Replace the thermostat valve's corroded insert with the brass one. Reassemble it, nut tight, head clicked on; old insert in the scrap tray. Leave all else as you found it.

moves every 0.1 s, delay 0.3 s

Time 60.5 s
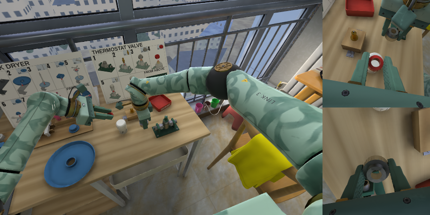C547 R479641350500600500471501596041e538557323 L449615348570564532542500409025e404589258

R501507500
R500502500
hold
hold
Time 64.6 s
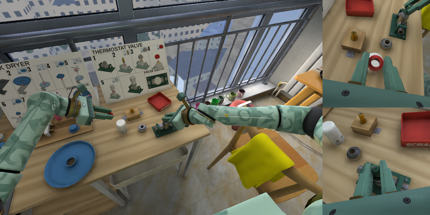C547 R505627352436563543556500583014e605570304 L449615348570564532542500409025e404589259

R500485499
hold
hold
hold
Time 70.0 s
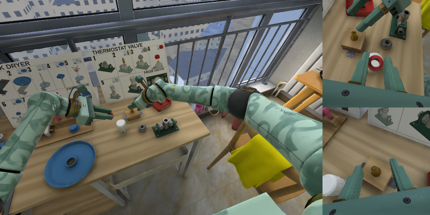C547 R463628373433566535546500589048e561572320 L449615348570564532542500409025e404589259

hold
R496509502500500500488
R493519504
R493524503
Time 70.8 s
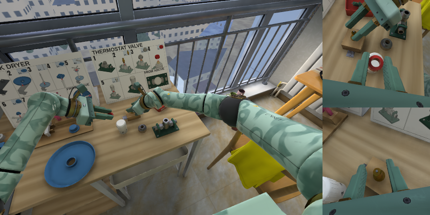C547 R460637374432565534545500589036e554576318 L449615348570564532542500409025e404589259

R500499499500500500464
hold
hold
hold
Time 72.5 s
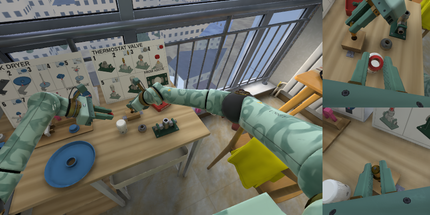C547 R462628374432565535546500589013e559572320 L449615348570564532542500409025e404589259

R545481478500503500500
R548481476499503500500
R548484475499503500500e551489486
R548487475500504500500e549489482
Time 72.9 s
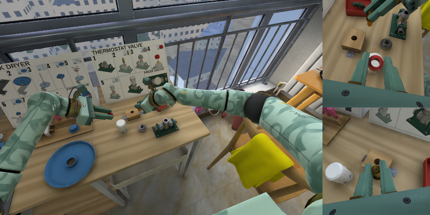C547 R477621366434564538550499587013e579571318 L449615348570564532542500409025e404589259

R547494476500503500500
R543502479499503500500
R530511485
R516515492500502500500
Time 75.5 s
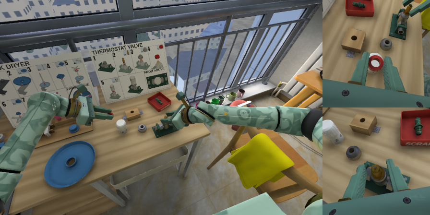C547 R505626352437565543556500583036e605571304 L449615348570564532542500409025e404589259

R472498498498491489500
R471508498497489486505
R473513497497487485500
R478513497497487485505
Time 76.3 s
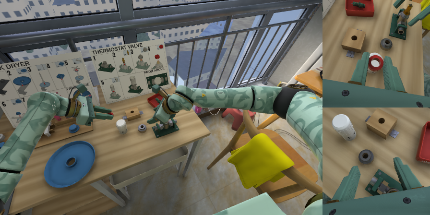C547 R489625351449582525534492594060e583563320 L449615348570564532542500409025e404589259

R488511498497487484500
R490511498497487484500
R491511498497487485500
R492510498498487485500
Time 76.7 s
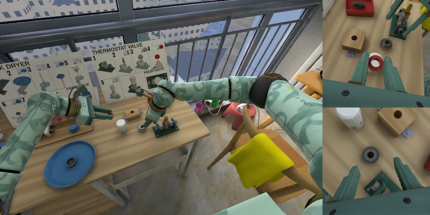C547 R483631351465593512513492599060e566559325 L449615348570564532542500409025e404589259

R493510498498487485500
R494509499498488485500
R496508499498491488500
R498506500499494492500
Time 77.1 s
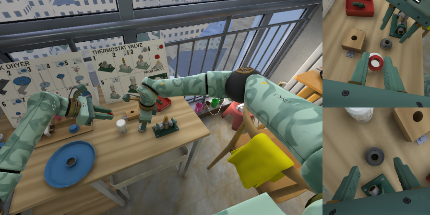C547 R479635350485599504492495600060e550556325 L449615348570564532542500409025e404589259

R500503500500497496500
hold
R500499500500500500500
hold
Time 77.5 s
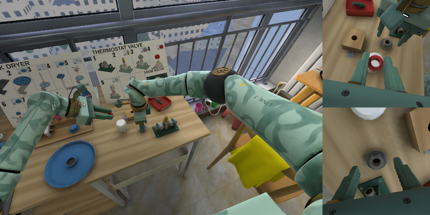C547 R478639350500600500480500598060e539556323 L449615348570564532542500409025e404589259

hold
R500510499
R500520499
R501524499
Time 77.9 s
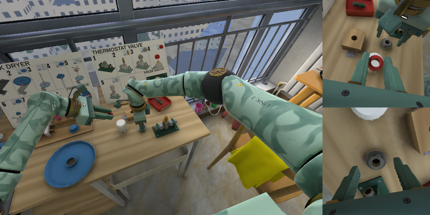C547 R477639350500600500479500598060e539556323 L449615348570564532542500409025e404589259

R501519500
R500511500
R500503500
R500500500
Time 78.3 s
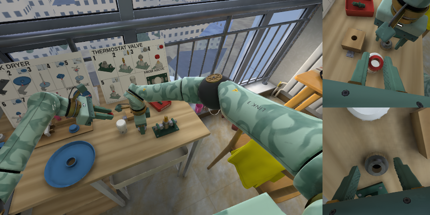C547 R478646350500600500480500598060e537562321 L449615348570564532542500409025e404589259

R501500500500500500460
R500500500500500500460
R500499499500500500460
R500499499500500500490
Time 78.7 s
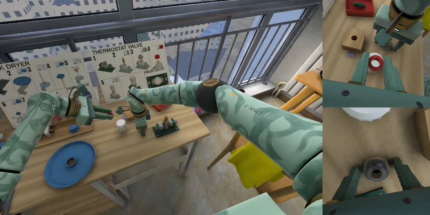C547 R478648350500600500480500598060e536562321 L449615348570564532542500409025e404589259

R500498500500500500490
R500492500500500500490
R500485500
R501481499
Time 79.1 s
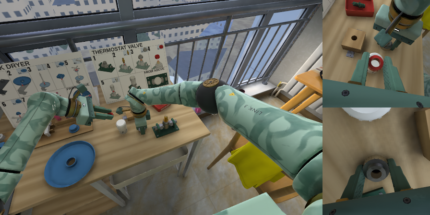C547 R478648350500600500480500598041e536562320 L449615348570564532542500409025e404589259

R501482499
R500489499
R500495500
hold
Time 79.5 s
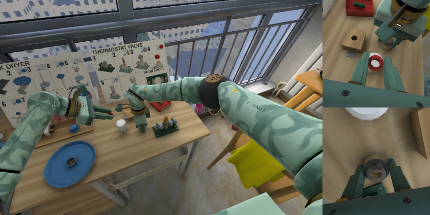C547 R478643350500600500479500598041e538558322 L449615348570564532542500409025e404589259

hold
R503492500500496500500
R507485500500491500500
R513477500500486500500
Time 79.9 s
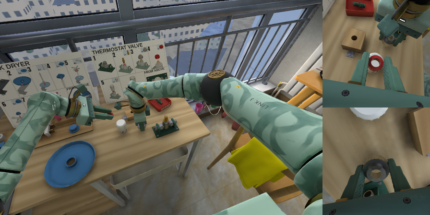C547 R478641350500600500479500598041e539558323 L449615348570564532542500409025e404589259

R519474500500482500500
R524472500500480500500
R526473500500480499500
R528474501499479499500
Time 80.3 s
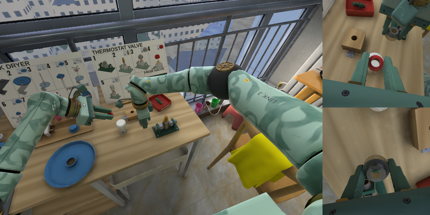C547 R482633350500600500462500592041e546551326 L449615348570564532542500409025e404589259

R529476501499479499500
R531478500499480500500
R532482500500480500500
R530493501500481499500
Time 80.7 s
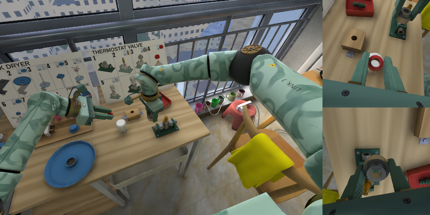C547 R494622351500600500436500577041e558542328 L449615348570564532542500409025e404589259

R524505501499484499500
R514513501499489499500
R505516500500494500500
R500510499
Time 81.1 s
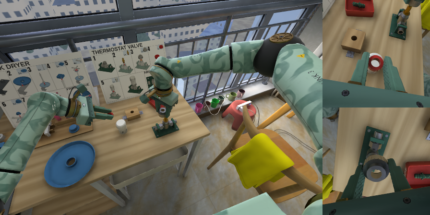C547 R505619351500600500418500558041e569538327 L449615348570564532542500409025e404589259

R500503499
hold
hold
R500507500
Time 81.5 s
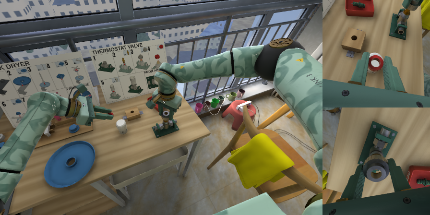C547 R507624351500600500416500554041e569540327 L449615348570564532542500409025e404589259

R500514500
R500516500
R500513500
R500510499
R500507499
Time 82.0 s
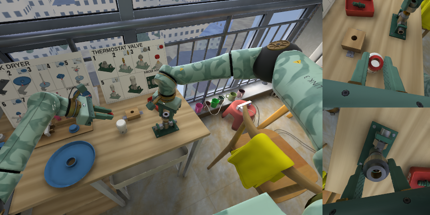C547 R507628351500600500416500554041e568543327 L449615348570564532542500409025e404589259

hold
R500501500
hold
hold
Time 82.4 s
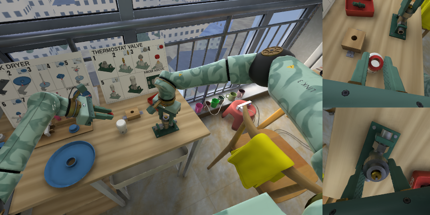C547 R507631351500600500416500554041e568545327 L449615348570564532542500409025e404589259

R500501500500513500500
R500501500500527500500
R500501500500540500500
R500501500500549501500
R500501500501554501500
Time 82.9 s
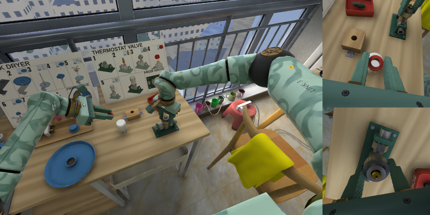C547 R507631351500600500426500568041e568546327 L449615348570564532542500409025e404589259

R499501500501555501500
R499501500501555501500
R499501500501555501500
R499501500501555501500
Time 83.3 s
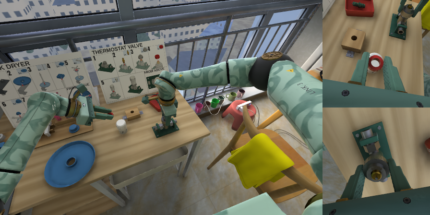C547 R507631351500600500490500599041e569549327 L449615348570564532542500409025e404589259

R499501500501554501500
R499501500501554501500
R500501501501555500500
R500501501501556500500
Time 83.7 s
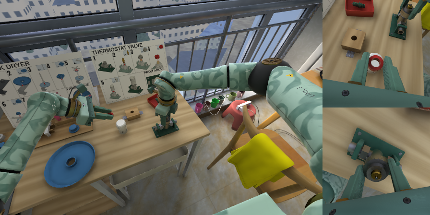C547 R507632351500600500562500578041e570552326 L449615348570564532542500409025e404589259

R500501501501555501500
R500501501501554501500
R500501501501555501500
R500501501500555501500
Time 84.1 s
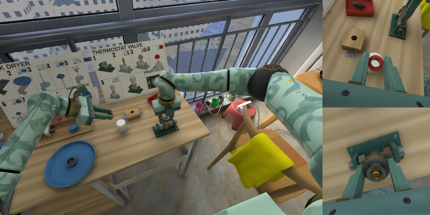C547 R507632351500600500599500512041e571556325 L449615348570564532542500409025e404589259

R500501500500555501500
R500501500501554501500
R500501500501554501500
R500501500501555501500
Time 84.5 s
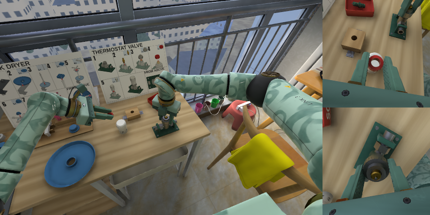C547 R507632351500600499579499439041e572561324 L449615348570564532542500409025e404589259

R500501500501555501500
R500501500501555501500
R500501500501554500500
R500501500501548500500
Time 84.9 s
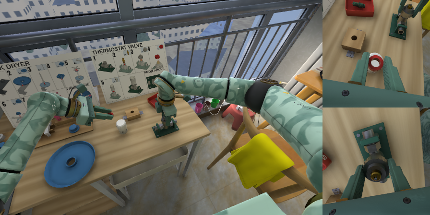C547 R507632351500600500513500401041e572566322 L449615348570564532542500409025e404589259

R500501500501540500500
R500501499501524501500
hold
R500501499500502500500
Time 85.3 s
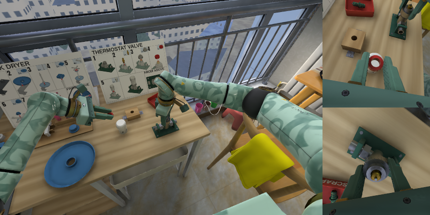C547 R507632351500600500448500414041e571570320 L449615348570564532542500409025e404589259

hold
hold
R500499500
hold
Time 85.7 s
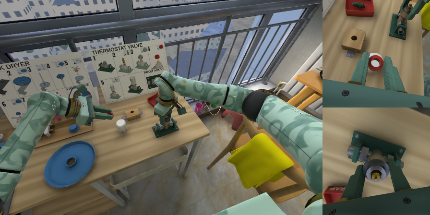C547 R507632351500600500441500419041e571571320 L449615348570564532542500409025e404589259

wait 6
R500499500500500500513
hold
hold
R500500499
hold
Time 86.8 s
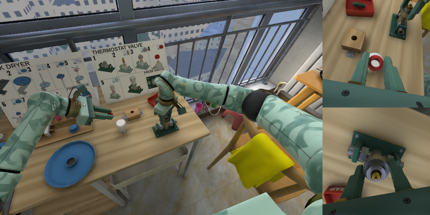C547 R507632351500600500441500419054e571571320 L449615348570564532542500409025e404589259

R500501499500486500500
R500501499500465500500
R500500500500449499500
R501500500500445499500
R500500499500444500500
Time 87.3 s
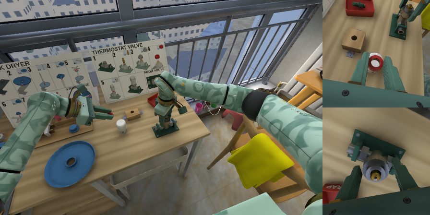C547 R506632351500600500461500408054e571569320 L449615348570564532542500409025e404589259

R501499499500444500500
R500499500500445499500
R500499500500445499500
R500499500500444500500
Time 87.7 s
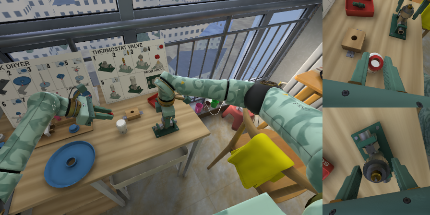C547 R507632351500600500539500408054e572564322 L449615348570564532542500409025e404589259

R500499499499444500500
R500499499500445499500
R500499500500445499500
R500499500500445500500
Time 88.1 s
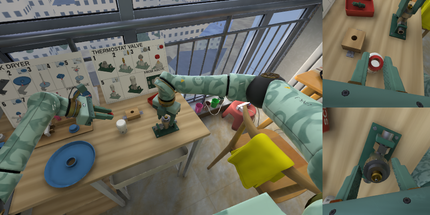C547 R506632351500600500593500464054e571559324 L449615348570564532542500409025e404589259

R500499500499445500500
R501499499500444499500
R500500499500445499500
R500499500500445500500
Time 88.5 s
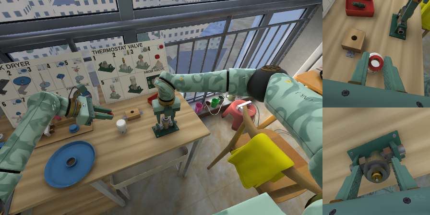C547 R506632351500600500591500542054e570555325 L449615348570564532542500409025e404589259

R500499500499444500500
R501499500499445500500
R500500500500444499500
R500499500500445499500
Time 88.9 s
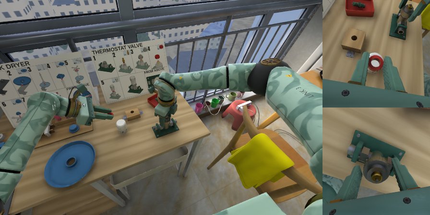C547 R506632351500600500534500594054e569551326 L449615348570564532542500409025e404589259

R500499499500444499500
R500499499500444500500
R500500499499445500500
R500499500499445499500
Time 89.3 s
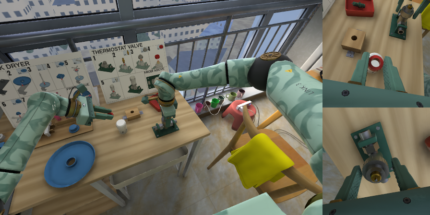C547 R506632351500600500456500590054e568547327 L449615348570564532542500409025e404589259

R500499500500444499500
R500499500500444500500
R501500499499444499500
R501500500500452499500
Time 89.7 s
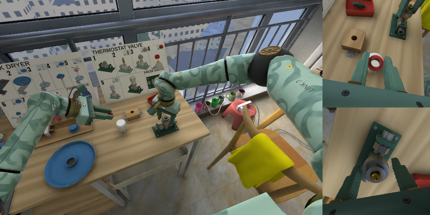C547 R506632351500600500405500531054e567544327 L449615348570564532542500409025e404589259

R500499500500462500460
R500499499500477500460
R500499499500490500460
R500500499500506500490
